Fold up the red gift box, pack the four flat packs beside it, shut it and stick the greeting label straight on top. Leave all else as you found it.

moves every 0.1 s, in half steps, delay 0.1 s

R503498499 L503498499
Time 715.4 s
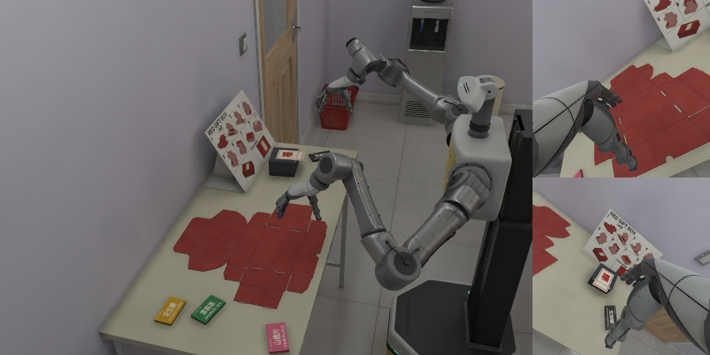C533 R560730718500600500403500526104t509490633i525612635m507613635r489613631e628716777 L517755584500600500597500474104t509510633i525388635m507387635r489387631e583753516

R503496499 L503494499
R502488501e498492499 L502486501e498490503
R503476502e500480500 L502476501e498480503
R504466501e500470500 L504466501e498470503
R504458501e497464498 L504458501e498464503
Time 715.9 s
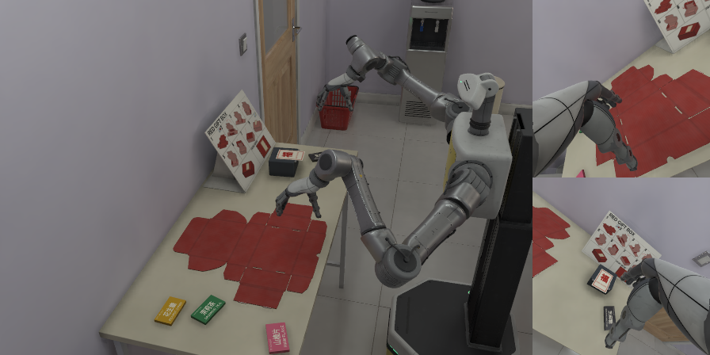C533 R560726718500600500403500526104t509490633i525612635m507613635r489613631e628714777 L517751584500600500597500474104t509510633i525388635m507387635r489387631e583751516

R502450501e497458498 L503448499e495456504
R502452501e497458498 L502450501e495456504
R503454499e497460498 L502454501e495458504
R503458499e497464498 L502460501e498462503
R503464499e497466501 L503462499e498466503
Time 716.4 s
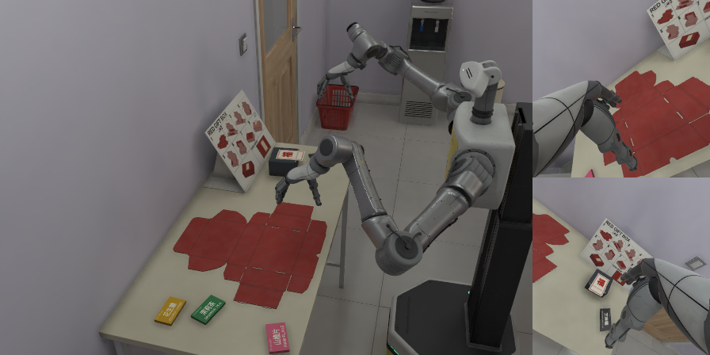C533 R560714718500600500403500526104t509490633i525612635m507613635r489613631e628702777 L517739584500600500597500474104t509510633i525388635m507387635r489387631e582739516

R502458501e498460499 L503456499e498462503
R503456502e498460499 L504456501e498460503
R504456501e498462499 L504456501e498460503
R503460499e498462499 L502458501e498462503
R502462501e498464499 L502460501e498464503
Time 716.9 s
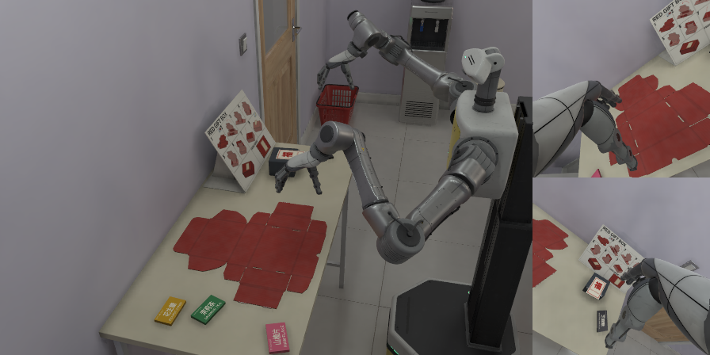C533 R560703718500600500403500526104t509490633i525612635m507613635r489613631e628691777 L518728584500600500597500474104t509510633i525388635m507387635r489387631e582729516

R502462501e497466501 L502462501e498464503
R504456501e498460499 L503456499e498460503
R504458501e498460499 L504458501e498460503
R504456501e498462499 L504456501e498460503
R503458499e497462498 L503456499e497460505
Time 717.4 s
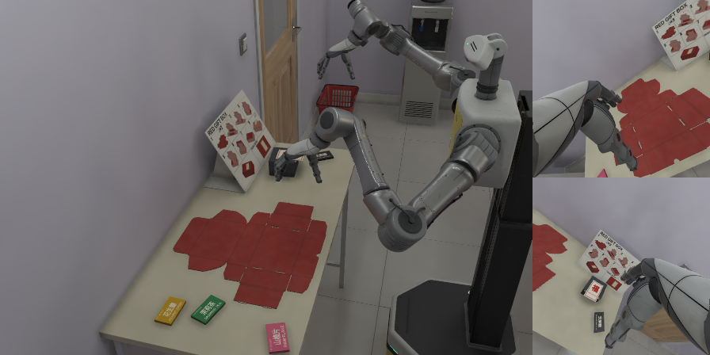C533 R560692718500600500403500526104t509490633i525612635m507613635r489613631e628680777 L517717584500600500597500474104t509510633i525388635m507387635r489387631e582718516

R502458501e497462498 L503456499e497460505
R502460501e498462499 L502458501e498462503
R504460501e498462499 L503460502e498462503
R504458501e498462499 L504460501e498462503
R503462499e497464501 L504462501e498464503
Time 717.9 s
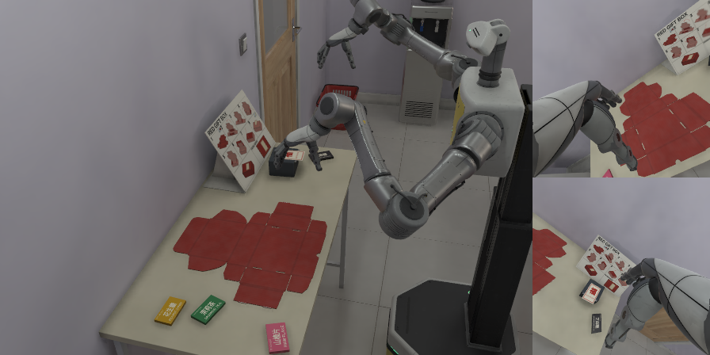C533 R560681718500600500403500526104t509490633i525612635m507613635r489613631e628670777 L517706584500600500597500474104t509510633i525388635m507387635r489387631e582707516

R503472499e499470502 L503470499e501470503
R502484501 L502482501e499480502
R503492502 Le498496503
hold
hold
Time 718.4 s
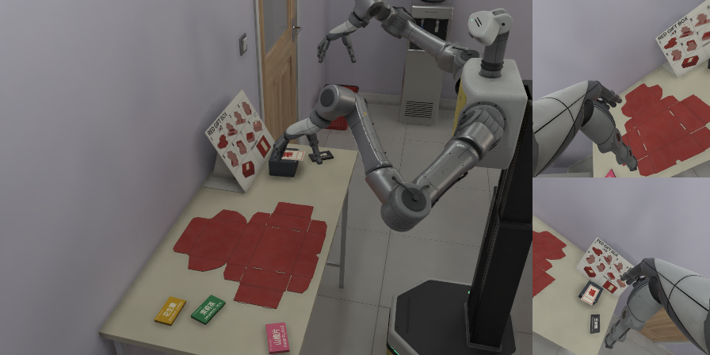C533 R560677718500600500403500526104t509490633i525612635m507613635r489613631e628663777 L517701584500600500597500474104t509510633i525388635m507387635r489387631e583700516

hold
hold
B500501500
B499506500
B498515500
B496526499
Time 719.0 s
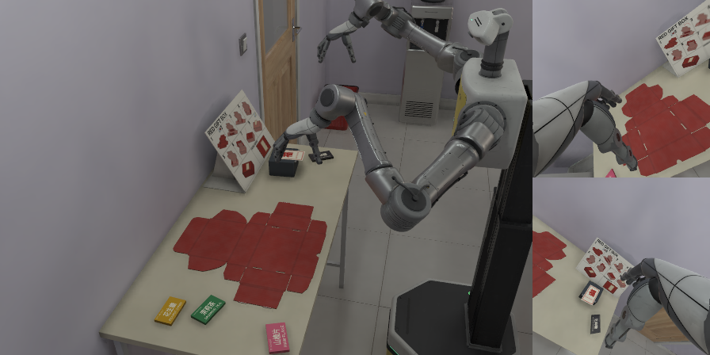C533 R560677718500600500403500526104t509490633i525612635m507613635r489613631e628663776 L517701584500600500597500474104t509510633i525388635m507387635r489387631e583700515

B495535499
B494543499
R501496491 B493551498
B493557498
B492561498
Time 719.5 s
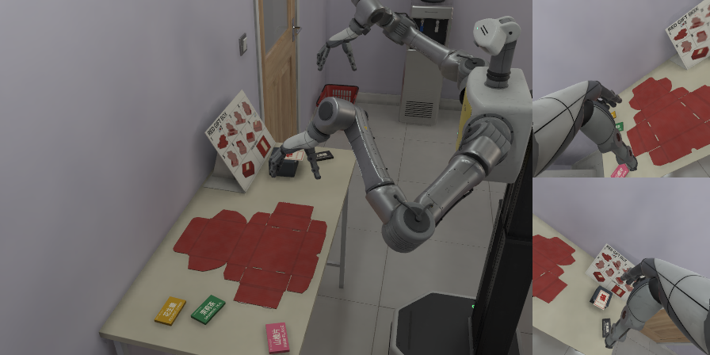C533 R557676695500600500404500526104t509490633i525612635m507613635r489613631e626662757 L514701561500600500596500474104t509510633i525388635m507387635r489387631e580700495

B491564498
B491565498
B491565499
B491564499
B492560498
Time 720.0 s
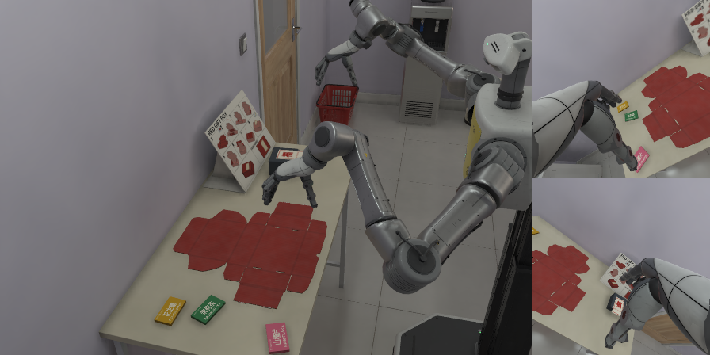C533 R553676661500600500404500527104t509490633i525612635m507613635r489613631e623663723 L509701527500600500596500473104t509510633i525388635m507387635r489387631e574700462

B493556498
B493549499
B494542499
B496533499
B497524499
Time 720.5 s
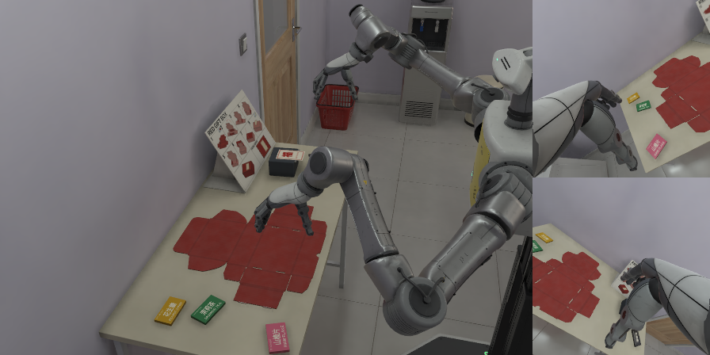C533 R550676634500600500404500528104t509490633i525612635m507613635r489613631e620663695 L505701501500600500596500472104t509510633i525388635m507387635r489387631e569700434

B498515500
hold
hold
hold
hold
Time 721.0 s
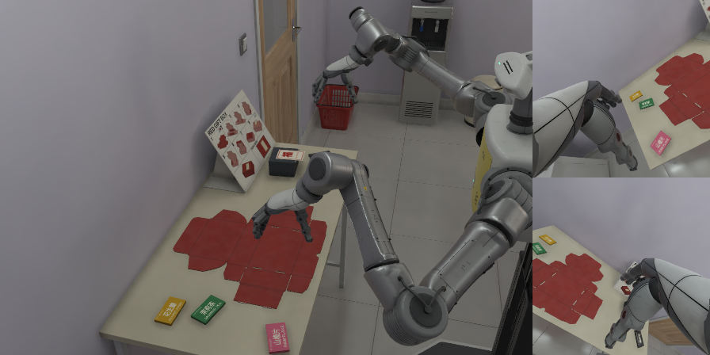C533 R549677630500600500404500528104t509490633i525612635m507613635r489613631e619663688 L504701497500600500596500472104t509510633i525388635m507387635r489387631e568700427

hold
hold
R502500497 L503498499
R502502494494500501500
R498508484484502502500e499510502
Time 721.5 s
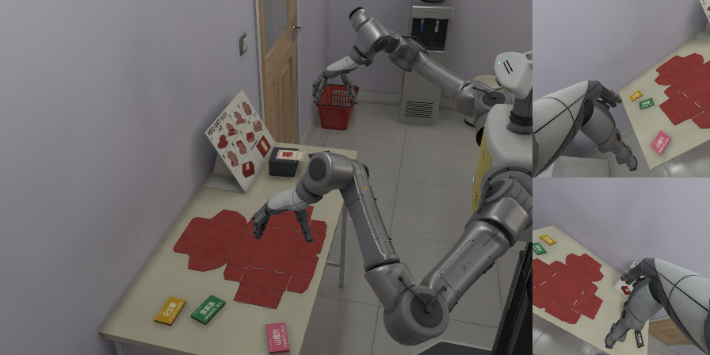C533 R549677629500600500404500528104t509490633i525612635m507613635r489613631e618663688 L504701496500600500596500472104t509510633i525388635m507387635r489387631e568700427

R494512472477502502500e497512501
R492516458467502502500e499516502
R491518446458504501500e498524503
R493516435448508499500e497534505
R492510425436512496500e498538506
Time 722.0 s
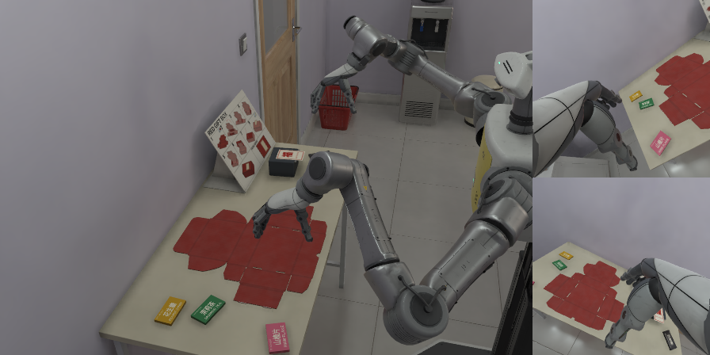C533 R546680617499596472405508529104t509490633i525612635m506613635r489613631e618666688 L504701497500600500596500472104t509510633i525388635m507387635r489387631e568700427

R493504421426516492500e501536506
R494494419415520487500e504544508
R492480422406524478500e504548508
R488466432397528470500e504550505
R482454447389534462500e508556510
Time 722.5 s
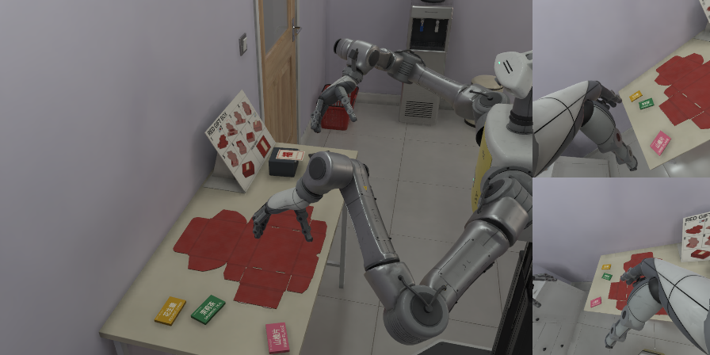C533 R543677594498552414414543528104t509490633i525612635m506613635r489613631e618675690 L504701497500600500596500472104t509510633i525388635m507387635r489387631e568700427

R475446469382536453500e508560506
R466438494378536445500e511562505
R457430517375534438500e509560501
R459424535372530436500e509550501
R464424550370526435500e507544500
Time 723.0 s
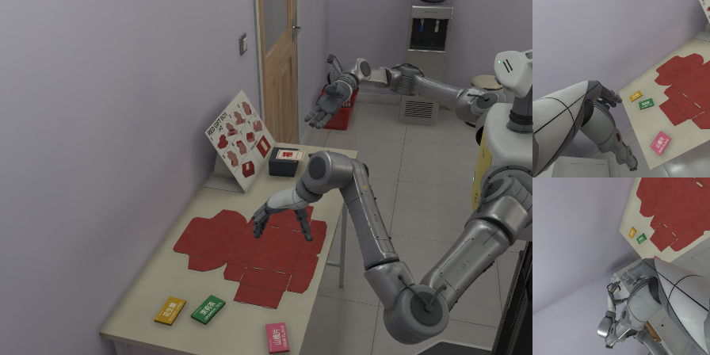C533 R532657590468456416451584475104t509490633i525612635m506613635r489613631e621688691 L504701497500600500596500472104t509510633i525388635m507387635r489387631e568700427

R462434564370522432500e501542496
R459456576371520431500e501534496
R454490587374520430500e501534496
R449532594377522428500e501534496
R456564591380524427500e499532494
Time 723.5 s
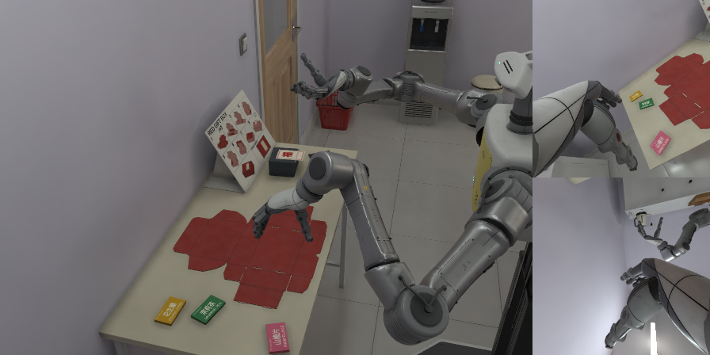C533 R518646613418443500480528406104t509490633i525612635m506613635r489613631e623696691 L504701497500600500596500472104t509510633i525388635m507387635r489387631e568700427

R463596584387528427500e501530496
R477620571396530428500e499526494
R492638559402534430500e501526496
R506654552410540430500e498530492
R517672550415546429500e498536489
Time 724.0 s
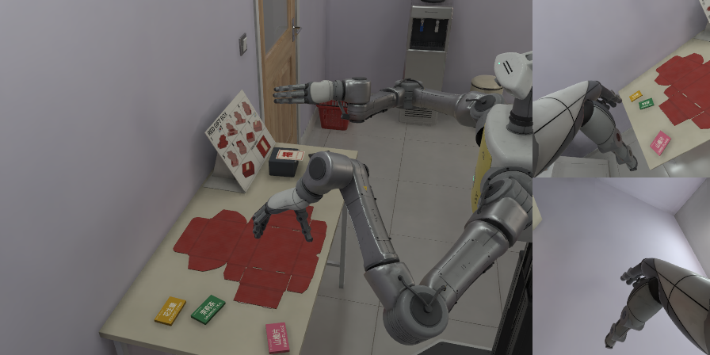C533 R510679634414529543448459425104t509490633i525612635m506613635r489613631e624702691 L504701497500600500596500472104t509510633i525388635m507387635r489387631e568700427

R527686547418552428500e499544487
R536694543421556431500e499552483
R546686536429558433500e504554483
R554666524440556438500
R557640512452550446500
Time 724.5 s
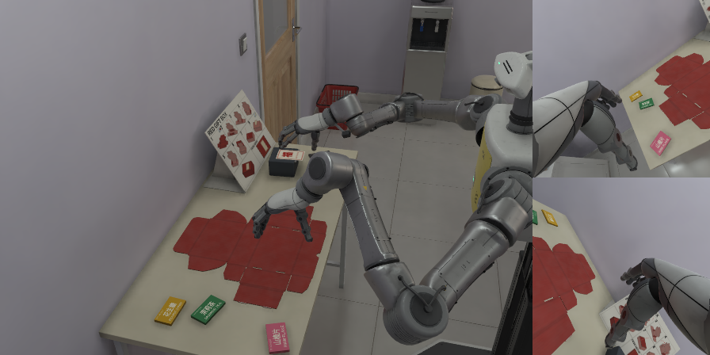C533 R521732645474594523403475491104t509490633i525612635m506613635r489613631e626715688 L504701497500600500596500472104t509510633i525388635m507387635r489387631e568700427

R554614505462544456500
R548586501473536465500
R539562499482526473500
R526538498488516482500
R513516499
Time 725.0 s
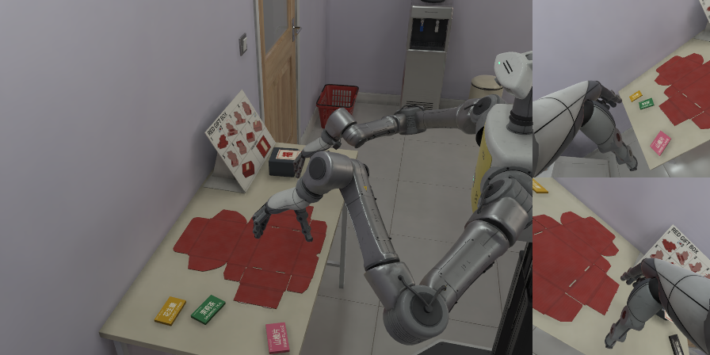C533 R534758645511599497404511526104t509490633i525612635m506613635r489613631e628726684 L504701497500600500596500472104t509510633i525388635m507387635r489387631e568700427

R507502500499502497500
hold
hold
R502498501
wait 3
R504496501
hold
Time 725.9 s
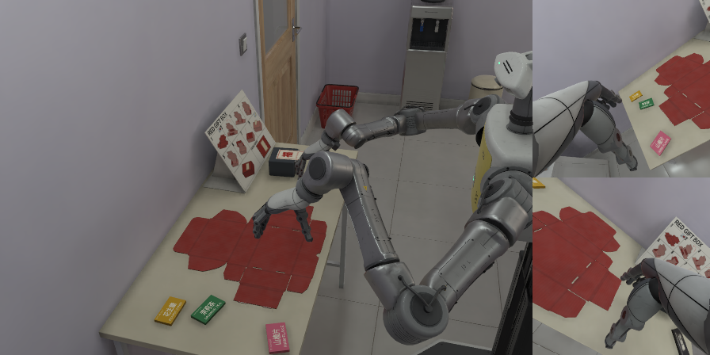C533 R535759644513599496405514528104t509490633i525612635m506613635r489613631e628727683 L504701497500600500596500472104t509510633i525388635m507387635r489387631e568700427

hold
hold
R482510505499500497500t500503501i500497501m500496500r500496500 L487536523499500497500t500497501i500503501m500503500r500504500
R464520510t501507501i500493501m500493500r500493500 L472572546497500493500t501493501i500507501m500507500r500507500
R453526512499500497500t501509500i500490500m500490500r500491500 L464590558498500492500t502490500i500510500m500510500r500509500
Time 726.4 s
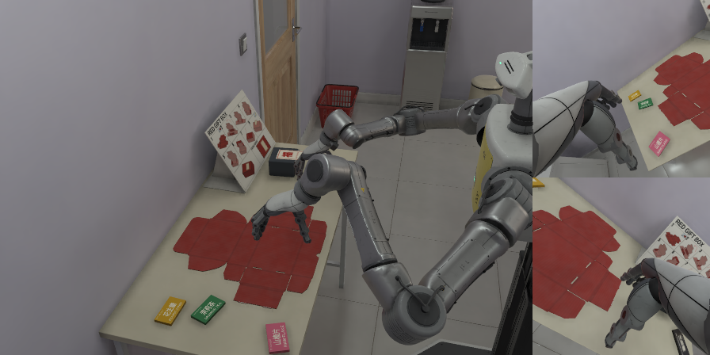C533 R533760645515599496405515528103t509491634i525611635m506610635r489611631e627727683 L503706500502600500596498472103t509508634i525389635m507389635r489389631e567702428

R455526513498500496500t502510500i500490499m500490500r500490500 L464588558497500493500t502490500i500510499m500510500r500505500
R458524513t502509500i500491499m500490500r500490500 L468586555497500493500t500492501i500503500m500503500r500505500
R459522511499500497500t502510500i500491500m500490500r500489500 L469586557497500493500t500501500m500501500r500501500
R459524511499500497500t502510500i500490500m500489500r500489500 L469586557499500494500t500500499i500501500m500502500r500504500
R457524510499500497500t502510500i500494500m500495500r500495500 L468588555499500494500t500488500i500509500m500505500
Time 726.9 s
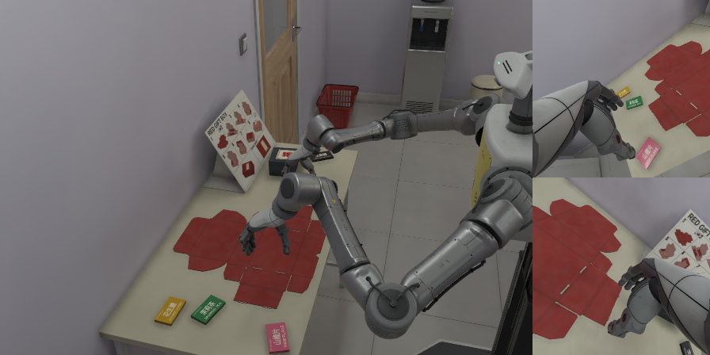C533 R520767648519598494406520527070t512508634i525594635m506594635r489594631e618727677 L493730515510599497596489473083t511498634i525399636m506399635r489398631e560713442

R456524512t501503500i500495500m500495500r500495500 L465588556499500494500t501471499i499517500m500509500
R456522512501500498500t501503500i500497500m500496500 L465588556499500494500t500502500i500499500m500501500
R459524511499500497500t500507500i500495500m500497500r500497500 L467588557497502493500t498510499i500495499m500499500r500502500
R459524511t500499500i500499500e461488469 L468586555496502495500t497516499i501491499m500496500r500501500
R463528512500500500500t500502500i500498500m500498500 L468586555498500496500
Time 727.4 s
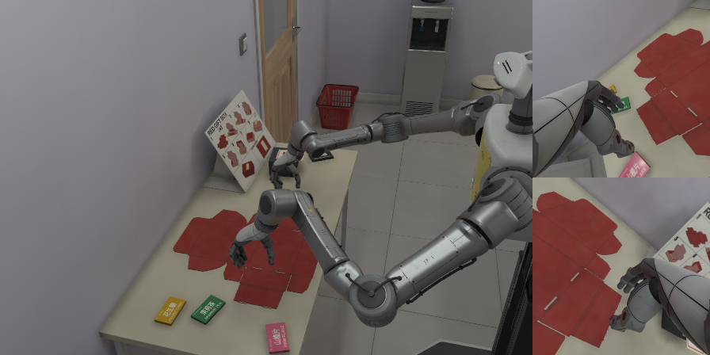C533 R508774651523597493407524527052t513517634i525585635m506587635r489587631e609726670 L483754530518598495594481472073t511493634i525404635m506403635r489401631e555723458

R468530508500500500500t500498500i500501500m500499500 L466588554499500494500i500498500r500499500
R481540504500500500500 L468590551499500494500
R492546502m500501500 L469590547499500497500
R496550502 L477596531
R496546502 L487594513
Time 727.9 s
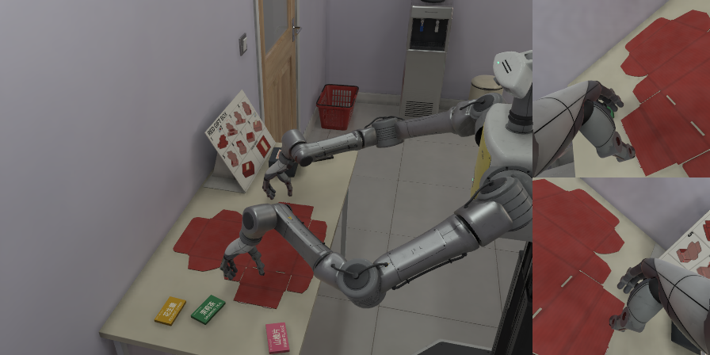C533 R502785653524597493407525527054t513516634i525586635m506586635r489587631e602726663 L474779543524597493593475472079t511496634i525401635m506401635r489401631e552728478

R500528500 L494562501
hold
hold
R503496499
hold
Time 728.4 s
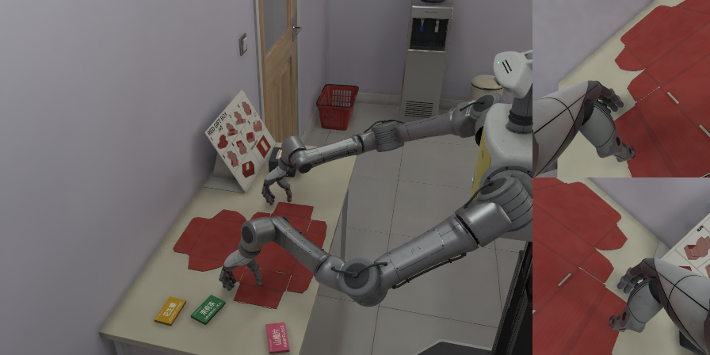C533 R501790653523597493407524527054t513516634i525586635m506586635r489587631e602729661 L472789544523597493593476472079t511496634i525401635m506401635r489401631e553733483

hold
hold
R502498497
L504496498
hold
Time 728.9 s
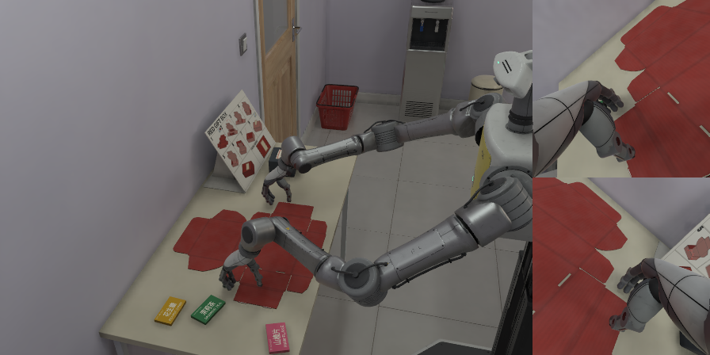C533 R501791653523597493407524527054t513516634i525586635m506586635r489587631e602729660 L472790544523597493593476472079t511496634i525401635m506401635r489401631e553733483

hold
hold
R503514499 L503514499
R502528497 L504528498
R505528496 L505530496
R508520496 L507520497
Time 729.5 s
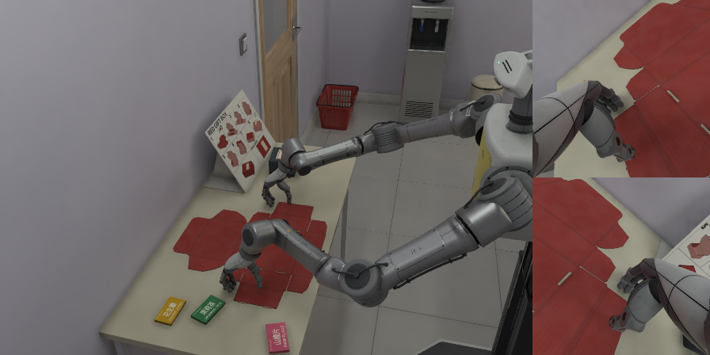C533 R501794653524597493407524527054t513516634i525586635m506586635r489587631e602730659 L472793544523597493593476473079t511496634i525401635m506401635r489401631e554734484

R515510496 L515510496
R526504493 L524502492
R538504489 L537502488e508508474
R547504488 L545502487499498497500e512512467
R552504487 L550502486
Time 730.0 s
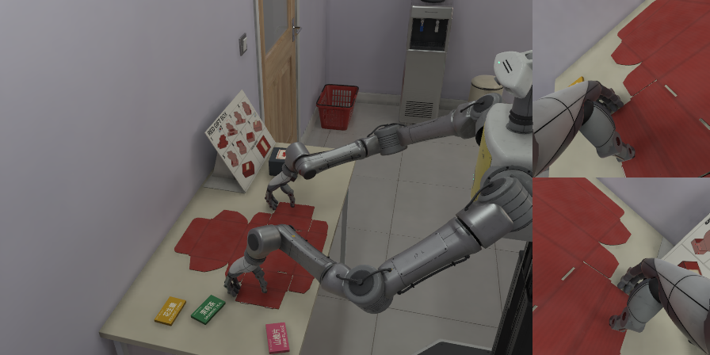C533 R505796652522597493407523527055t513516634i525587635m506587635r489587631e606733661 L477795543522597493593477472079t511496634i525401635m506401635r489401631e557737480

R552504487 L550502486499500497500
R552504487i500498501m500499500e530508520 L550502486
R550504486 L550502486i500501500
R550504486 L550502486
R552506487i501498500 L550502486i500502500
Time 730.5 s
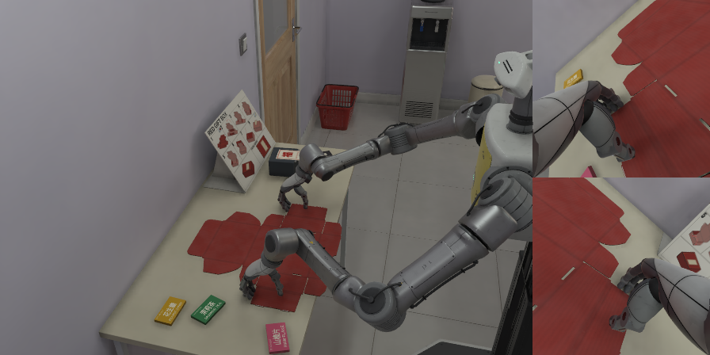C533 R517796648522597493406523527055t513516634i525587636m506586635r489587631e617737669 L489795539522597494594477473080t511496634i525401635m506401635r489401631e562741469

R552506487 L550502486i500502501
R552504487 L550502486
R552504487 L550502486m500501501
R549504487 L548502486
R534504492i499499499 L533502491
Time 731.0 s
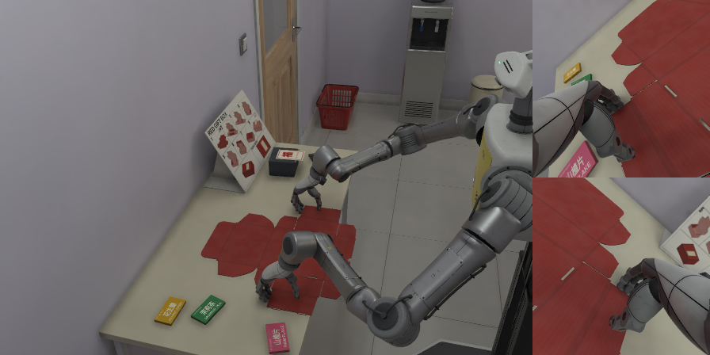C533 R530796645522597493406523527054t513516634i526586636m506586635r489587631e627741673 L502795535522597494594477473079t511497634i525402636m506401635r489401631e569745461

hold
hold
Li500500499
R504498498m500501500 L502498501499502497500m500500499
R507476493502498501500i499500501 L501476510501510498500
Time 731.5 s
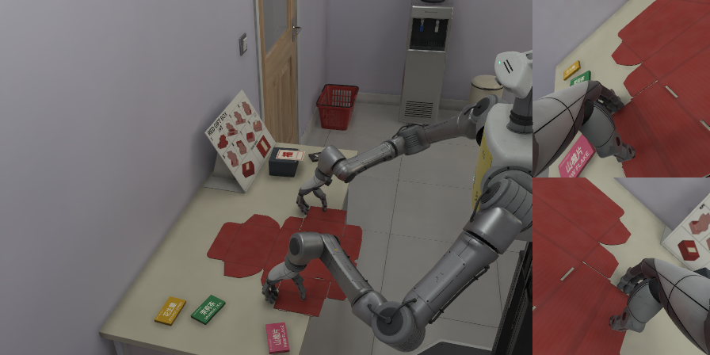C533 R534796644523597493407524527053t513516634i525585635m506585635r489587631e629741674 L505795534522597494593477473078t511497634i525403636m506402636r489401631e571746459

R514456483503498507500i500500501 L496454521503520502500i500499500
R532462463503496517500i500501500 L492460538507538504500m500499500
R552482443505496525500e550526504 L489482553509552504500
R562492433507496529500e557538497 L487494559511558505500
R562494433507496529500e558544488 L486498560511560505500
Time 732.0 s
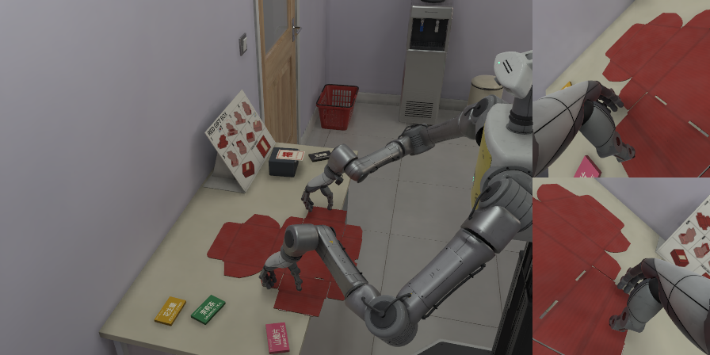C533 R540790636511599497404512525054t513516634i525586635m506586635r489587631e636743676 L503789542519598492583480448079t511497634i525402635m506402635r489401631e566741461

R563496431507496529500e559546479 L484498559513560506500
R563498431506496531500e560546475 L486498558513560506500
R563498431504494529500 L486498558513560506500
R562496433506494528500 L486498558513560506500
R560496432507496529500 L484496559513560506500
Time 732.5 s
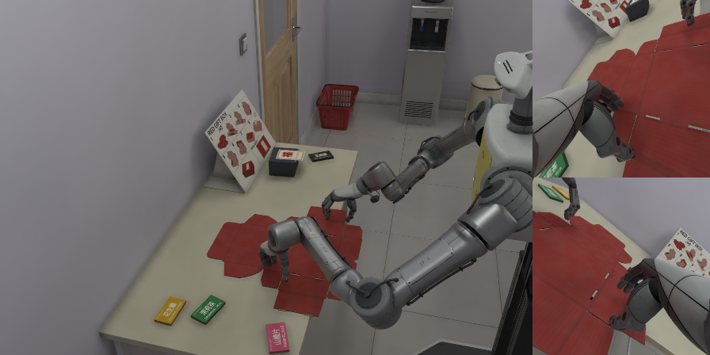C533 R555788619483599503404483521054t513516634i525586635m506586635r489587631e653755671 L498789558510599493542490410079t511497634i525402635m506401635r489401631e557735470

R560502432506496531500 L486498558513560506500
R550518432507498533500e560540453 L491512554509558504500
R538534432507498533500e553538449 L497524548505554503500
R528546437505498532500e544534448 L499534540502546501500
R518550445504498529500e530528455 L503536528502534501500
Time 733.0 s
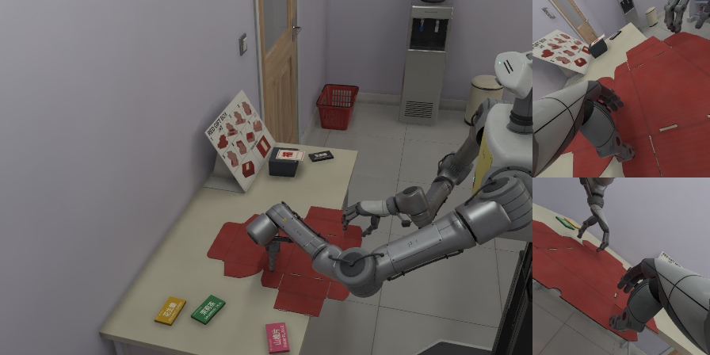C533 R567791601456589509413455517055t513516634i525586635m506586635r489587631e669767659 L495792573504600499489499401079t511497634i525402635m506401635r489401631e550729491

R501550460503498517500e506518466 L503534514499520502500
R487544477e488510478 L503528502499506502500
R488526489e487504491 L503522495
R493510496 Lm500497502
hold
